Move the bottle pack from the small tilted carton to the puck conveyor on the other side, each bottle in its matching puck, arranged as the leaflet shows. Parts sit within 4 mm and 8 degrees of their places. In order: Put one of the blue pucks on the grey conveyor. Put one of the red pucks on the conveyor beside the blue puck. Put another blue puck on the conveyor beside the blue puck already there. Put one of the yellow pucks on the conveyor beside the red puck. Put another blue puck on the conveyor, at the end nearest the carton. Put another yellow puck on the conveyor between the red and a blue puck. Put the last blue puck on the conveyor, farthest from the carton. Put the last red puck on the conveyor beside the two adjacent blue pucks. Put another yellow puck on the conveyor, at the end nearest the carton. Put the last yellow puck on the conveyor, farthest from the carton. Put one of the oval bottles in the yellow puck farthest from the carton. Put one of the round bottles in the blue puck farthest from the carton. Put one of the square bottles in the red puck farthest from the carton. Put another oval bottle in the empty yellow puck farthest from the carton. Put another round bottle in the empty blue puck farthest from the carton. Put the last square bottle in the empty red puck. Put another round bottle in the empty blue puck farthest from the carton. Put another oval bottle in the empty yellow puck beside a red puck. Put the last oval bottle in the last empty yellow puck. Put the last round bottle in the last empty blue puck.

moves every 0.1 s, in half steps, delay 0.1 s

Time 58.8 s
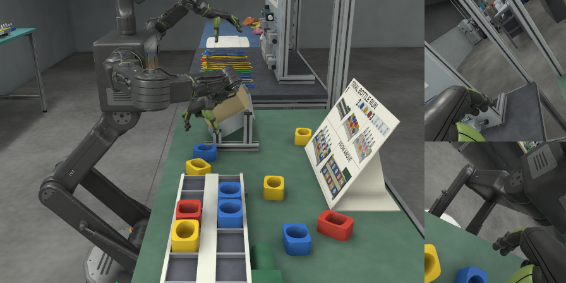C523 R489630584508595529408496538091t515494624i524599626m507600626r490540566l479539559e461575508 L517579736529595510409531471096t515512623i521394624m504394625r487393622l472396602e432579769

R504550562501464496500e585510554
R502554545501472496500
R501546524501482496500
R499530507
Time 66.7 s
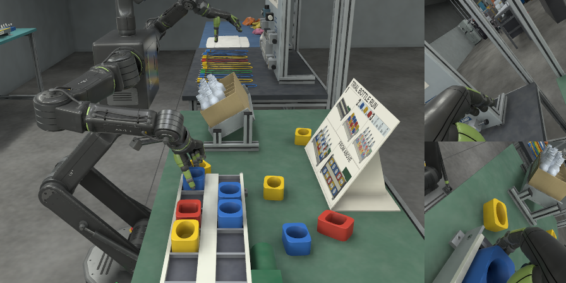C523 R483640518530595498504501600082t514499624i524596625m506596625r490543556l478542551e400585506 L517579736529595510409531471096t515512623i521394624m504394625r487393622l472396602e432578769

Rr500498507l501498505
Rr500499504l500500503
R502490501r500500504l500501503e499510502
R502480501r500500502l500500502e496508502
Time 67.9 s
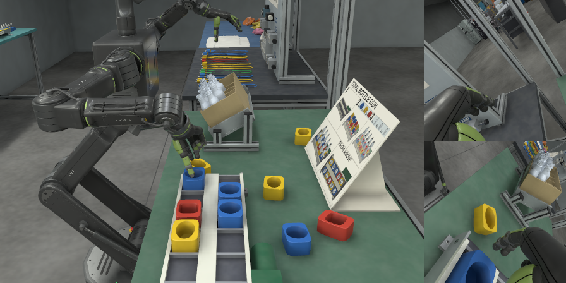C523 R483630518530595498504501600090t515494624i524599625m506600625r490540566l478539559e400586507 L517579736529595510409531471096t515512623i521394624m504394625r487393622l472396602e432578769

R513492510500504500500t500511500i500489500m500489500
R528484522502508501500t500506501i500497501m500497500
R550486543503516502500t500503500i500497500m500497500
R571492559503522502500t500502500i500497500m500495500
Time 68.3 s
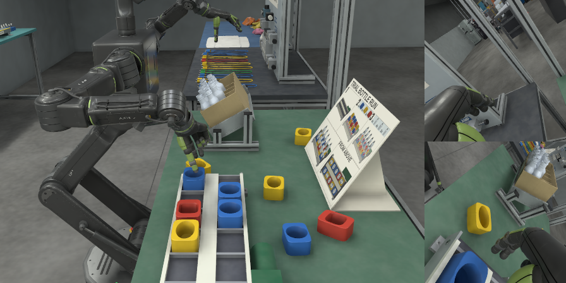C523 R487628522529596498508500600078t515501625i524594626m506594625r490540566l479539560e402585506 L517579736529595510409531471096t515512623i521394624m504394625r487393622l472396602e431578769

R583498569505528504500t500502499i500498499m500495500
R587500574506532502500t500502500i500497500m500495500
R587502577506534502500t500503500i500497500
R586502576506536502500t500508500i500496500m500495499r500500499l500500499
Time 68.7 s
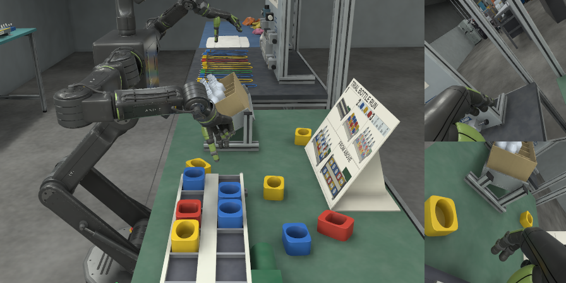C523 R505628536526597495529497596072t515503625i524590626m506589625r490540566l479539560e414582502 L517579736529595510409531471096t515512623i521394624m504394625r487393622l472396602e432578769

R584500574506538502500t500502500i500499500m501500500r500501500l501500500
R581500572506538502500t500507500i500497500m500497500r500500499l500500499
R578502572506538502500t500497500i500501500m500502501r500500501l500500501
R574502571508538503500i500501500m500502500
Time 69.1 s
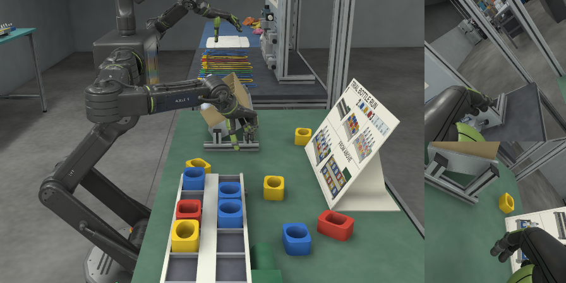C523 R523629552520598492555495584062t515509625i524587626m506586625r490540565l479539559e433579501 L517579736529595510409531471096t515512623i521394624m504394625r487393622l472396602e432578769

R572502570508538503500e593486521
R571502569506540502500e594480526
R569500570506540502500e598484534 Le500500500
R569500570506538502500
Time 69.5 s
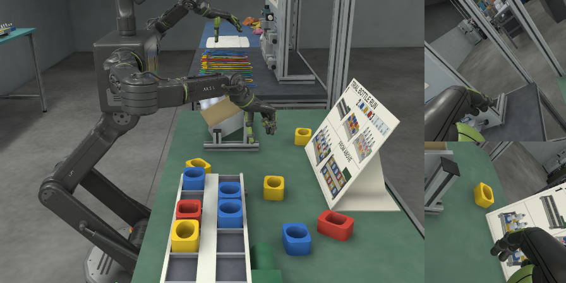C523 R538630567515599492577494564068t515505625i524588626m507589625r490540566l478539560e454576505 L517579736529595510409531471096t515512623i521394624m504394625r487393622l472396602e432579769

R568500572506538502500
R567504573506540502500
R566502575506540502500
R564502577506538502500e589498578
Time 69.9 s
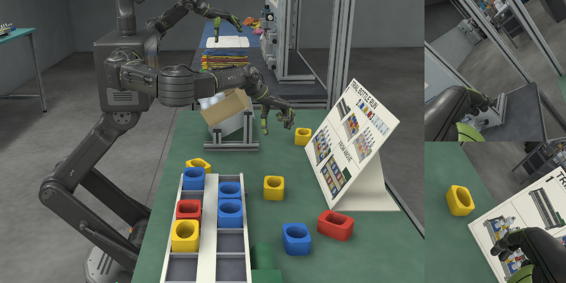C523 R553630583510599493592494540069t515505625i524588626m507589625r490540566l478539560e475575516 L517579736529595510409531471096t515512623i521394624m504394625r487393622l472396602e432578769

R563502581505538504500e587498592
R564502584505540504500e582496603
R560504589506538502500
R557500592504536501500
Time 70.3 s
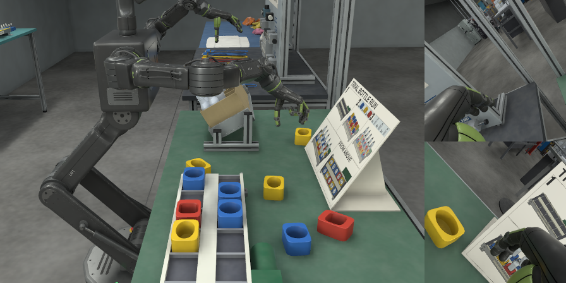C523 R567631602504600495599496511069t515505625i524588626m507589625r490540567l478539560e494575536 L518579736529595510409530471096t515512623i521394624m504394625r487393622l472396602e431578769

R555508592504534501500
R555516592506532502500
R547532579503530502500
R537544565503524502500e517526613
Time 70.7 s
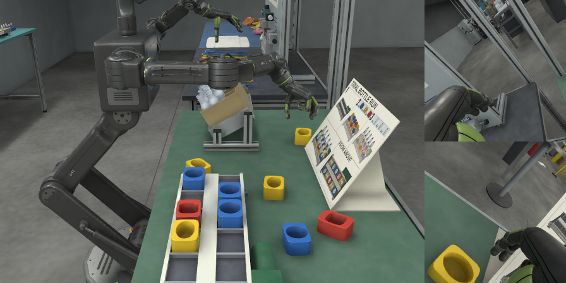C523 R579634622501600499599499487069t515505625i524588626m507589625r490540567l478539560e505578562 L517579736529595510409531471096t515512623i521394624m504394625r487393622l472396602e432578769

R523544539503516500500
R509536515501510498500
R503520500
hold
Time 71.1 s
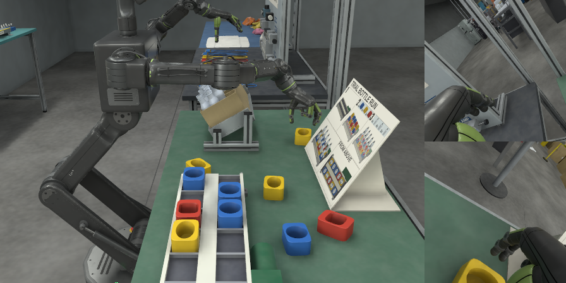C523 R583643630499600500597500476069t515505625i524588626m507589625r490540567l478539560e508583579 L517579736529595509409531471096t515512623i521394624m504394625r487393622l472396602e432579769

hold
hold
hold
hold
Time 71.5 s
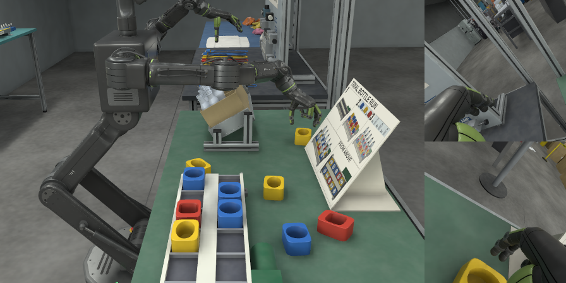C523 R583644630500600500597500476069t515505625i524588626m507589625r490540567l478539560e508584579 L517579736529595510409531471096t515512623i521394624m504394625r487393622l472396602e432579769

R495498496
R494496495
R497496495
hold
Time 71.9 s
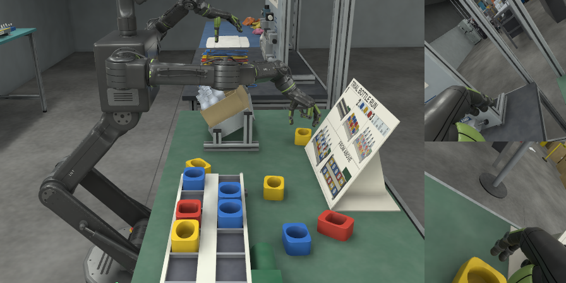C523 R583644629500600500597500476069t515505625i524588626m507589625r490540567l478539560e508584579 L517579736529595510409531471096t515512623i521394624m504394625r487393622l472396602e432579769

hold
R499508494
R500518490502500501500
R502534488
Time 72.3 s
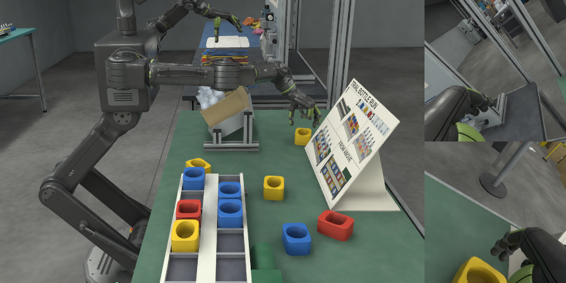C523 R583645629500600500597500476069t515505625i524588626m507589625r490540567l478539560e508584578 L517579736529595509409531471096t515512623i521394624m504394625r487393622l472396602e432579769

R501544493502502501500
R498540499
R498526499500500500500
R498512499
